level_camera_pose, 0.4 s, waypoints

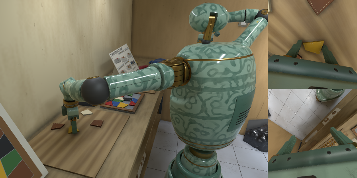R 477 274 1291, 0 100 0, -77 0 -64, 110. L -269 560 792, 0 100 0, 38 0 -93, 66. Base. Camera 585, 2 40 92, 100 -4 0
R619569573500600500423500436110 L433640448500600500538500407066 B500500500

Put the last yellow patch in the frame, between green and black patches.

L433640448500600500538500407056
